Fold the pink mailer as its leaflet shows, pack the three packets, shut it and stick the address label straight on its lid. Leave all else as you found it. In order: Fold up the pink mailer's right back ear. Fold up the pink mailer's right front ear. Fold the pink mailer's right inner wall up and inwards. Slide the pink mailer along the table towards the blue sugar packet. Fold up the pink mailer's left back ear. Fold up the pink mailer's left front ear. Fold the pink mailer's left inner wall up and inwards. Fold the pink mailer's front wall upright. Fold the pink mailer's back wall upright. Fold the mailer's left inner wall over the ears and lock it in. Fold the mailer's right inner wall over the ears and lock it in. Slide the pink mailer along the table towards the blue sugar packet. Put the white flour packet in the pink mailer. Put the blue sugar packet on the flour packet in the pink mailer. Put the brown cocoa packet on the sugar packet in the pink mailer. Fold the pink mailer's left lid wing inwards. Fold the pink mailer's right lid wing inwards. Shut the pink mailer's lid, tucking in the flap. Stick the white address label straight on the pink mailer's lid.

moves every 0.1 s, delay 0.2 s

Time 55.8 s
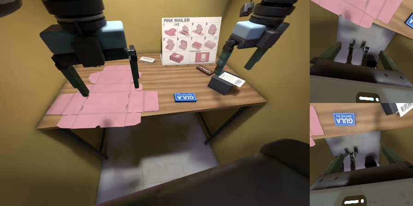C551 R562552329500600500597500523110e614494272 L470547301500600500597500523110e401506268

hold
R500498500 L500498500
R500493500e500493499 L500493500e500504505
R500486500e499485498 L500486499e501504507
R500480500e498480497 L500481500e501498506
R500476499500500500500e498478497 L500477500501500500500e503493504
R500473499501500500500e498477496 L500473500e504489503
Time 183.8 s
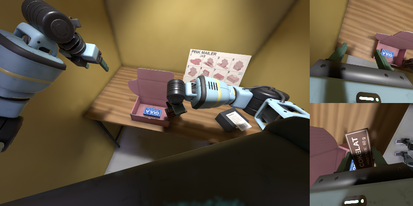C551 R524625340519595525527520406057e592573312 L433567359499587550599509487080e393562281

R453503520502521505500e448513506
R452503522502520505500e444527496
R453503521502519505500e440533487
R470503514502514503500e458522488
R490501505
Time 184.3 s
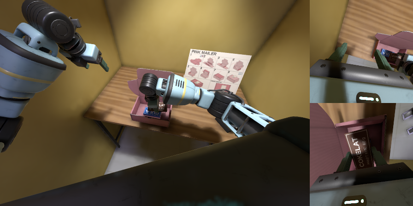C551 R498626349519596520487523404057e564582315 L433567359499587550599509487080e393562281

hold
R501500501
hold
R500501500500500501500
R500512502495500502500
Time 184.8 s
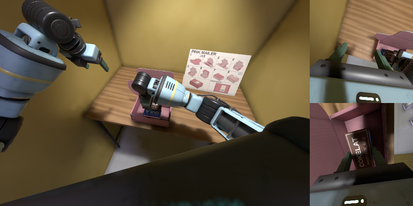C551 R492627352519596520478524405057e553587313 L433567359499587550599509487080e393562281

R501527504489499502500
R501532503489499502500
R501528503492499502500
R500522502495500502500
R500518501497500501515
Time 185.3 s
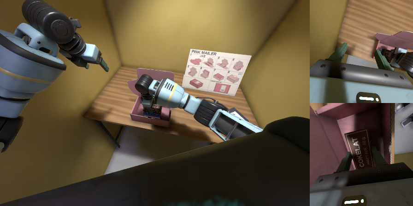C551 R493636353517598509479512403057e551590311 L433567359499587550599509487080e393562281

R500511500
hold
hold
hold
hold
R500480499504500499503
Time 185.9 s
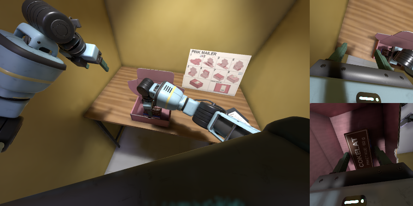C551 R493644354515599504479507403072e550592310 L433567359499587550599509487080e393562281

R501460497508500499506e510490508
R506457495511500499500e517490508
R514467492512500498500
R526480491509500500500
R537491490504500503500
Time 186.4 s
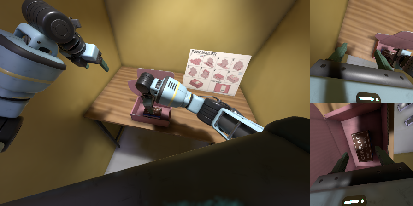C551 R495629352516597516479520404078e555589312 L433567359499587550599508487080e393562281

R544498490502500504500
R546500490502500504500
R546500489502500504500
R546500489502500504500
R546500490501500503500
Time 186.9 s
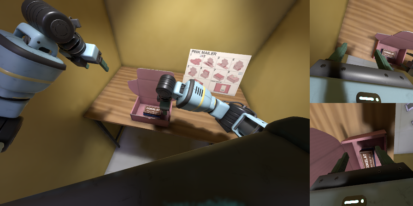C551 R516625346511596525478527406078e578592307 L433567359499587550599509487080e393562281

R545500490501499503500
R545500490502499504500
R546500490502500504500
R546499490502500504500
R543499490502500504500e546469468
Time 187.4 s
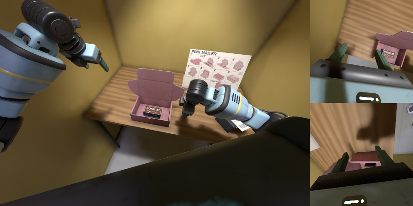C551 R541625340503596529476529407078e605590294 L433567359499587550599508487080e393562281

R526499494
hold
R500501500
R500500501500500500500
R500500500
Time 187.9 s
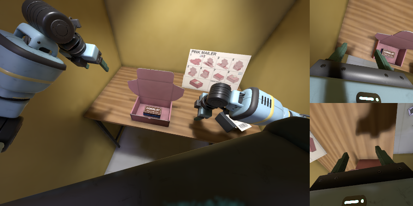C551 R556625337499595531475530408078e623579282 L433567359499587550599509487080e393562281

B501500499
B506500490
B515501473
B525502455
B532502444
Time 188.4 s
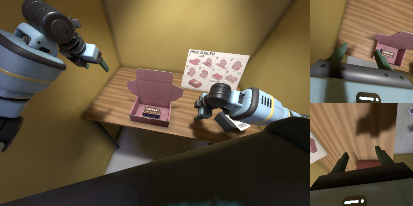C551 R556625337499595531475530408078e623580283 L433567359499587550599509487080e393562280

B534501440
B531501444
B525501454
B516501470
B507501488
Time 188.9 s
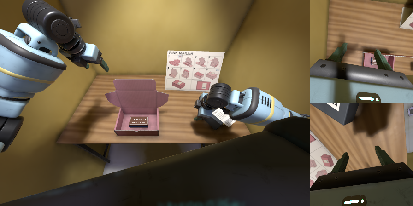C551 R556625337499595531475530408078e622579282 L433567359499587549599509487080e393562277

hold
hold
hold
hold
hold
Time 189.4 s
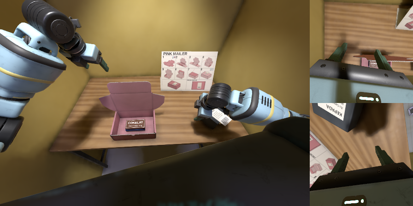C551 R556625337499595531475530408078e623579282 L433567359499587550599509487080e393562282

hold
hold
R482484501498495511488 L498504495500494492474
R463468502495490523476 L497509490500488485460
R456461501495489527500 L495511488500486482460
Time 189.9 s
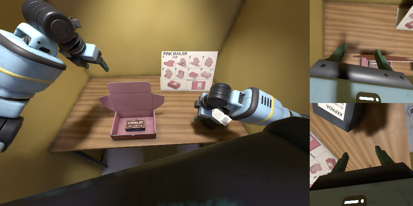C551 R555624337497595530475529407078e623579282 L433567359500587550599507488080e393562281

R456461501495489527485 L495510487500485482460
R457460501495489528500 L494512486500485482460
R458461501495488528488 L494514486498485481465
R460466500494488527500 L494514485489483478500e491510488
R461471501494489527500 L495514485478481475500e489495493
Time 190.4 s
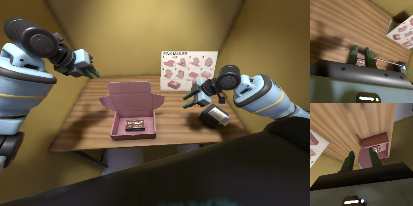C551 R531603338445582516486510402035e621580284 L430573352515585551595473516013e388574274

R455479504495489527500 L495513485472480473500e486486494
R451489509496490524510 L496513484471480473500e488491493
R461498523497494515500 L496512483471479473500e489498491
R477504534 L495512483470479472500e493506490
R490504525 L495511484470480472500e497514489
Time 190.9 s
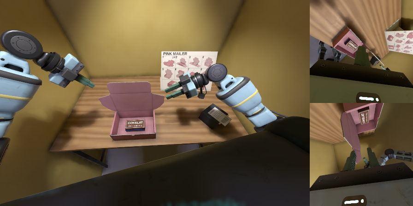C551 R507592341413548495504498400040e607592291 L427581343543587522561454564000e382574269

L496511485471480472500
L496511487471479472500
L496507492472480474500
L496508505478485480500
L496508519486491486500
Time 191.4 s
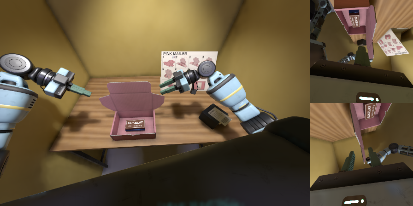C551 R503593350412547495505498400040e598594297 L425587336579561503509483598000e380581263

L498506531493495493500
L500504538
L501503534
L501502518
L500501505
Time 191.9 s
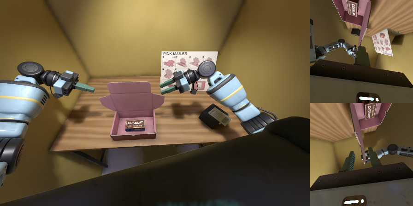C551 R503593350412547495505498400040e598594296 L424590349589546503495503600000e387579271

hold
hold
R500500501
R499501501 L500501500
R490504500 L503517500
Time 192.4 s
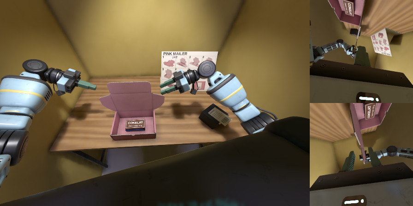C551 R504593350412547495505498400040e598594297 L424590352588547503495502600000e390576275

R478509499 L507537501
R471513500 L509548502
R469513500 L508547502
R470512499 L505531501501500500500
R471512499 L502512500
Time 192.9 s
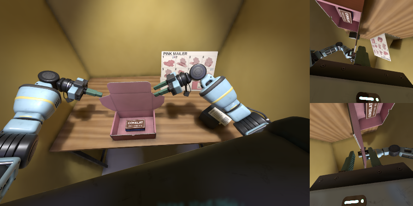C551 R494597350412547495505498400040e593596298 L427606352588547503495502600000e393580275

R481508499
R493504500
hold
R500500500501501500480
hold
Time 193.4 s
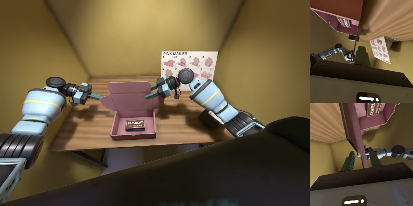C551 R484601350412547495505498400040e584599300 L428612352588547504495501600000e396583275

R500499500500500500500
hold
hold
R500500500500500500480
hold
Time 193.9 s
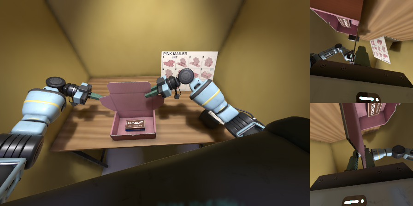C551 R484601350412547496504498400020e584599300 L428612352588547504495501600000e396582275

hold
R500500500
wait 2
L504500492500500500515
L508500483500500500538
L511501484
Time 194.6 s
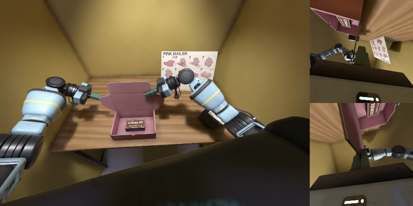C551 R484601350412547495504498400003e584599300 L428611352588547504495501600000e396582275

L515500489500501500540
L521500493500501500528e498509492
L524500494499501500516
L525500495
L527500498500500499489
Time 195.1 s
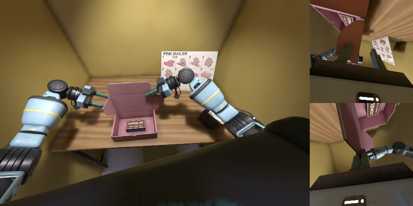C551 R484601349412547493507498400003e584598300 L436611346588547504495501600058e392591267

L527500503
L523501505500500500465
L516501506
L509501506500500500466
L504500505
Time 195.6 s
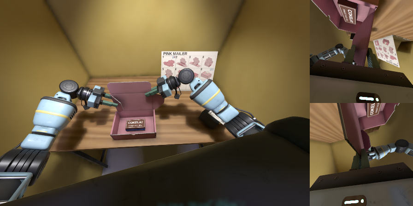C551 R484601350412547495504498400003e584599300 L448611346588547503496501600026e396594267

L502500503
L502500502
hold
hold
R501499501501500500521
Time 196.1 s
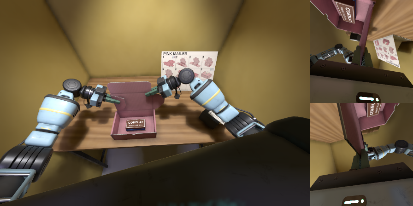C551 R484601350412547495505499400003e584599300 L449611347588547502496502600007e398593269

R505496502502500500500
R520491502
R535486502
R541484503
R539485505500499501483
R529493511
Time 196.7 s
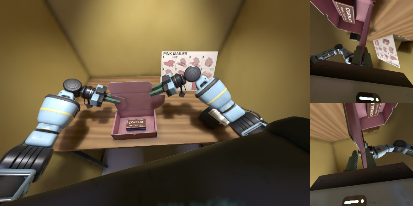C551 R492597351412547496504500400024e590597299 L450611348588547503496501600007e398593269

R518503515500500500476
R507517513
R501531507
R497541503
R495540499500500500514
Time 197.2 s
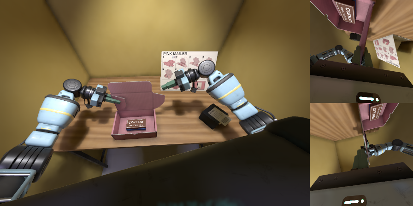C551 R506597356412547496505501400000e596594297 L450611348588547503496502600007e398593269

R494525490
R494508482500500500538
R491501483
R486501487500500499529
R481501489
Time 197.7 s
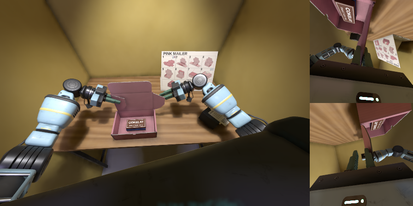C551 R504612353412546496505501400027e595601292 L450611347588547502497501600007e398593269

R478501490499499500508
R475500492
R473500495500500500489e486501507
R473499499
R477499502500500500467
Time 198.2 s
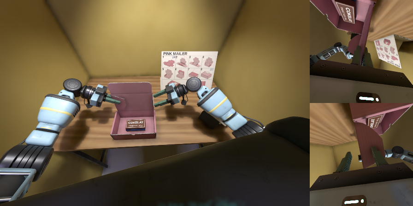C551 R494612348412547495505500400059e591603293 L450611347588547502497501600007e398593269

R484500504
R490500505500500500466
R494500504
R497500502
hold
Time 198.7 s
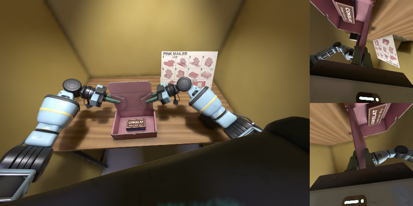C551 R484612349412547495505500400011e584603296 L450611347588547503496501600007e398593269

hold
hold
R499501496507502501500 L503501495506499500500
R499502491514502501500 L503502490513499501500
R499503488517502501500 L503503487515499501500
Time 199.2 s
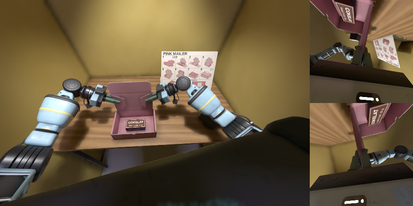C551 R483612349412547495507501400008e583602297 L449612347588547503496500600007e398593269

R499504488516502502500 L503503487515500501500
R499505489516501502500 L503505489515500501500
R499506490516501502500 L504506489515500501500
R499507489516501502500 L504506489516500500500
R499507489516502502500 L504507489516500500500
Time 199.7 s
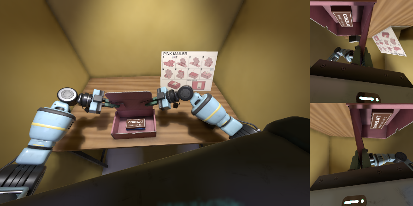C551 R484613343411545509506530405008e589606290 L450613341587546517496471596007e393601258

R499508490516501502500 L504508489515500500500
R499509491516501502500 L504509490515500500500
R499509491515501502500 L504509490515500500500
R499510491515501502500 L504509490515500500500
R499510492515501503500 L504510491514500500500
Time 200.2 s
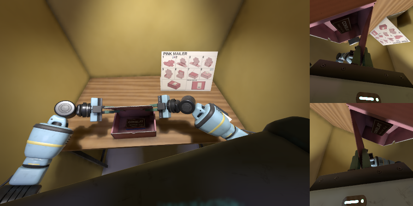C551 R484616337411539522505558419008e594610282 L450616336586540531497443582007e391609245

R499511493515501503500 L504511492514500500500
R499511493515501503500 L504511492515500501500
R499511494514500503500 L504510492514500501500
R499507496509500502500 L504507495508501500500
hold
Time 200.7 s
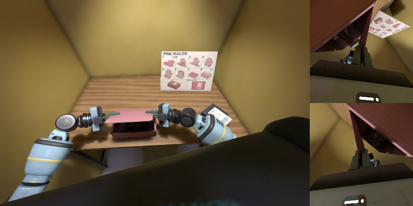C551 R484621333410529532504579439008e597613273 L450621331585531542498421562007e393615233

hold
hold
R500501500500501502510
R503500499500501502513
R516498498e518489499
R531494497500500501506
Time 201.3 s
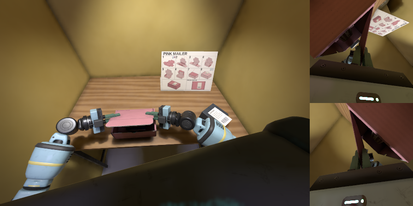C551 R484622332410527533504582443011e598613271 L450622330586529543498418558007e394616231

R540490499
R540483501500500500519
R528470501
R512460499499500499512
R494464494495502495500
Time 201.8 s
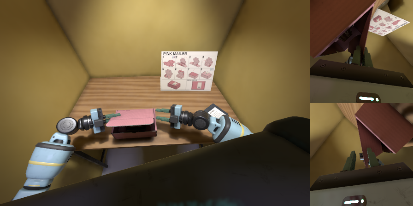C551 R500618331410526534503582443041e614601270 L450621330586529543499419558007e394616231

R481474490489505492503
R472481488485508490500
R466485485483510488503e446524533
R463486483482510486500
R461486482481510486503
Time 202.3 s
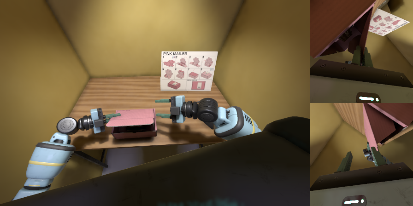C551 R496601327415541535507573432056e607605275 L451622330586529543499419558007e394616231

R460487481480510486500
R461489481480510485500
R459494485485508488500
R456503493492504494500e447489511
R460512500e466497501
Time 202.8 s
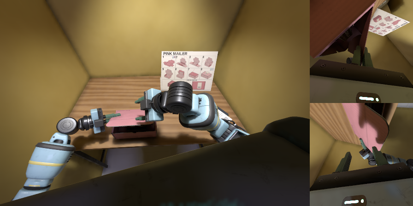C551 R474593317436571528506542409062e567606298 L451621330586529543499419558007e394616231

R468518504e475508489
R480522501502500500500e483518478
R492521494507500500500e495522474
R500522492510500501500e505523473
R501525494511500501500e509523471
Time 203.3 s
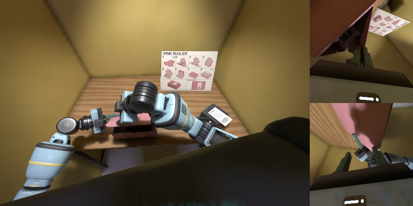C551 R456598316441577525505535407062e547607296 L451621330586529543499419558007e394616230

R501527501511500501500e511522471
R501527507512500501500e513519473
R501524511514500500500e514514479
R500518514515500500500e515507489
R500512517514501501500e515503497
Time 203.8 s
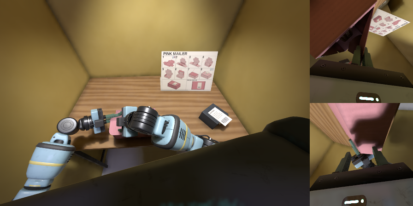C551 R455611314440569540505553415062e550619282 L451622330586529543499418558007e394616231

R500507519514501501500
R501504516511500500500
hold
R502501505
hold
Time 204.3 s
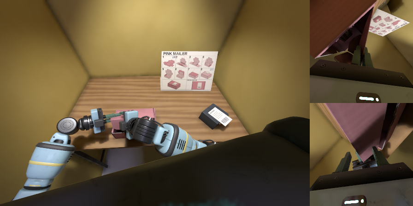C551 R454617321439557555504571430062e556620279 L451622330586529543498419558007e394616231

hold
hold
R502500503501500500492
R502504501503500500500 L501503497502501499500
R502509499506500500493 L502507494507501500500
R501514497507500500500 L502509493510501500500
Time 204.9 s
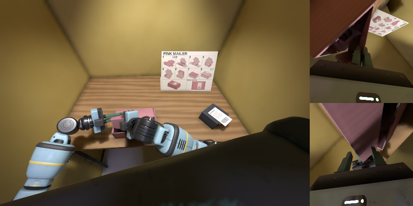C551 R454617321439557555504572430055e556620279 L451621331585529544498418558007e394616231

R502514498508500501493e506510478 L502510493511502501500
R502515498508500501500e506510475 L502510493511502501500
R501514499508501501500 L502511493511502501500
R501510499507500500500 L502509495507502500500
R501505501504500500500 L501505496503502500500
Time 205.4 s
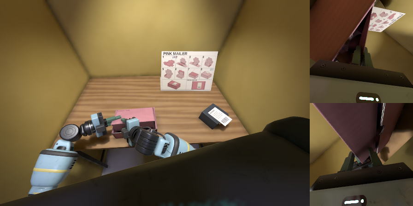C551 R455624318438550561504579439043e559625270 L451626329585520549499408540007e398620225

L501503497500501500500
hold
R501500503500500500506 L501502498499501500510
R501500502496500500500 L501502497499501500507
R502501500490500499506 L499500498500501500503
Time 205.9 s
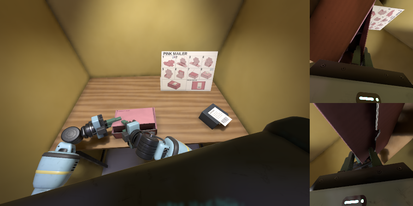C551 R455626317438547563504582442043e560626267 L451627328585518549499406535009e400621224

R502500499485499499500 L490499495
R501500498484498498513e494495512 L477498492500500500503
R501500495483499498500 L465497491
R501502492480499498512 L457495491
R501506489478499498500e491497507 L466494493
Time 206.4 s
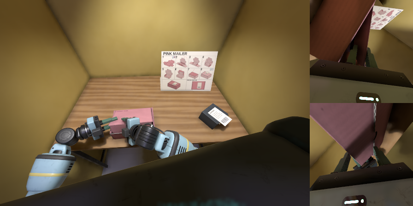C551 R455626317438562549507566425068e558624271 L444627326585518549499406535024e398620222

R501510489478500498500e492498505 L485497497
R501517490478500498500
R501520494478500498500
R501518497484500498500
R500513500
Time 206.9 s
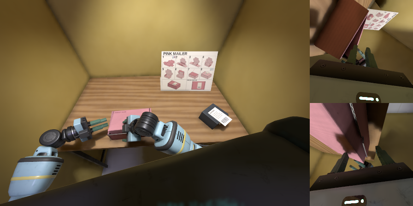C551 R455632311440578520508531405080e553623273 L433625323585518549499406535023e392618219

R500508501
hold
hold
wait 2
R497490502498500499497
R493478503497500499494
